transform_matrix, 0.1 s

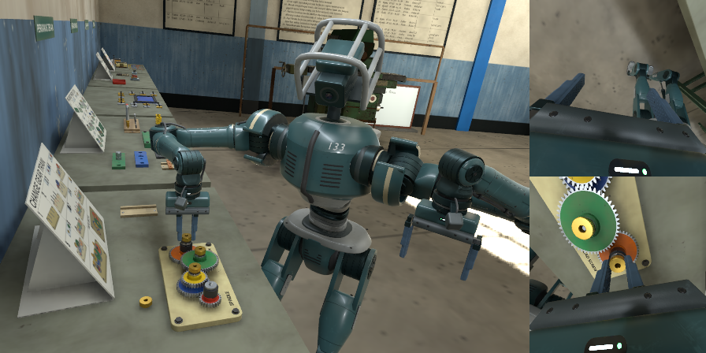R 390 -215 86, 0 0 -100, 73 -69 0, 25. L 272 373 208, -1 0 -100, 0 -100 0, 110. Base. Camera 1051 427 607, -80 -50 -34, -56 82 10
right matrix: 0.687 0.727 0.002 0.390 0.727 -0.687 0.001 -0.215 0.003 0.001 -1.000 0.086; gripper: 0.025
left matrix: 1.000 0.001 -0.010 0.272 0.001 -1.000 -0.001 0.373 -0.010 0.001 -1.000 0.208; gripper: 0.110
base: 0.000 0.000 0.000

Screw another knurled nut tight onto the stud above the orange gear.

right matrix: 0.950 0.311 0.003 0.390 0.311 -0.950 0.000 -0.215 0.003 0.001 -1.000 0.087; gripper: 0.015
left matrix: 1.000 0.001 -0.011 0.272 0.001 -1.000 -0.001 0.372 -0.011 0.001 -1.000 0.208
